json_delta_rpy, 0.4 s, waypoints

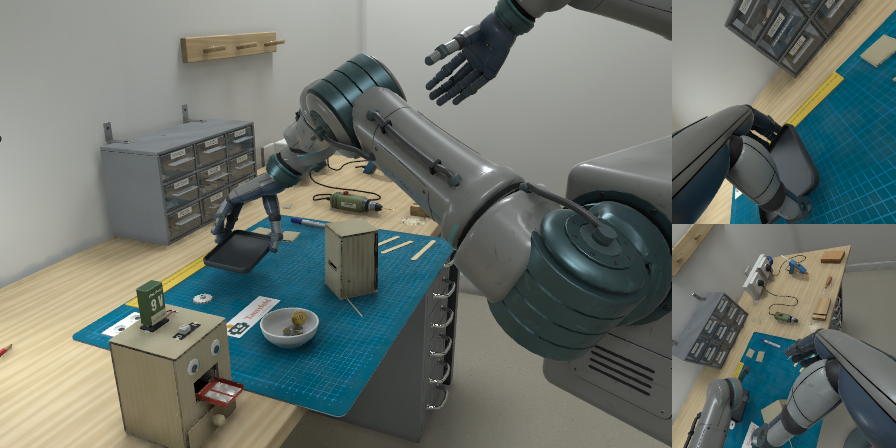R 503 -94 356, 41 76 -51, 57 -65 -50, 93, tips 15 -10 122, 21 103 119, 4 105 123, -13 105 119, -28 101 98. L 705 154 67, -9 22 -97, -84 -55 -5, 85, tips 14 1 122, 21 -99 120, 4 -98 123, -12 -93 120, -28 -94 102. Camera -146 610 453, 74 -57 -35, -62 -79 -1

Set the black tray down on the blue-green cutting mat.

{"right": {"position": {"x": 0.1, "y": -0.1, "z": -0.1}, "rotation": {"roll": 0.0, "pitch": 0.0, "yaw": 0.1}}, "left": {"position": {"x": 9.9, "y": -3.2, "z": -33.3}, "rotation": {"roll": 2.8, "pitch": 6.0, "yaw": -4.1}, "grip": 0.76, "thumb": {"thumb_x": 1.3, "thumb_y": -33.9, "thumb_z": -3.0}, "index": {"index_x": -0.2, "index_y": 19.7, "index_z": 2.9}, "middle": {"middle_x": -0.4, "middle_y": 11.8, "middle_z": 0.1}, "ring": {"ring_x": 0.6, "ring_y": 2.9, "ring_z": 0.4}, "little": {"little_x": 0.0, "little_y": -0.3, "little_z": -0.1}}}
